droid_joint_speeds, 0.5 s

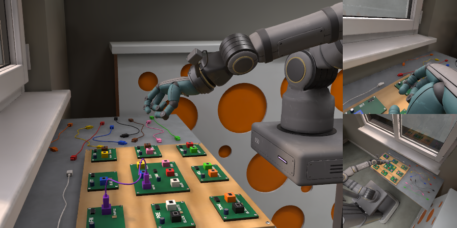R joints -109 59 -89 125 29 21 93, 487 144 956, 60 22 -77, 43 -90 8, 11, tips 14 22 90, 15 57 91, 5 36 62. Torso joints 509. Base. Camera 572 908 1133, -16 -96 -22, -99 17 -1

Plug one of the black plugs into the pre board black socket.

[0.55, -0.57, 0.00, 0.07, -0.50, -0.30, -0.83, 0.86, 0.000, 0.000, 0.000, 0.000, 0.000, 0.000, 0.000, 0.000, 0.000, 0.000, 0.000, 0.000, 0.000]
